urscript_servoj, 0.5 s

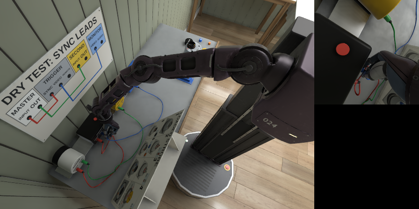R joints 29 64 -71 42 -56 51 -40, 361 -525 830, 70 13 -71, -71 23 -66, 0, tips 10 34 105, 24 49 107, 4 42 105, -9 36 47, -19 35 43. Torso joints 818. Base. Camera 467 -196 1644, -43 -25 -87, -57 82 5
servoj([0.5078, 1.1221, -1.2352, 0.7405, -0.9739, 0.8824, -0.6932])
rq_move(255)
set_thumb([0.010, 0.034, 0.105])
set_index([0.024, 0.049, 0.107])
set_middle([0.004, 0.042, 0.105])
set_ring([-0.009, 0.036, 0.047])
set_little([-0.019, 0.035, 0.043])
set_torso([0.818])
set_base([0.000, 0.000, 0.0000])

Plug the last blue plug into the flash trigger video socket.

servoj([0.4993, 1.1507, -1.2467, 0.8113, -0.9898, 0.8427, -0.6499])
rq_move(180)
set_thumb([0.013, 0.020, 0.104])
set_index([0.020, 0.058, 0.105])
set_middle([0.005, 0.059, 0.105])
set_ring([-0.009, 0.034, 0.055])
set_little([-0.017, 0.033, 0.050])
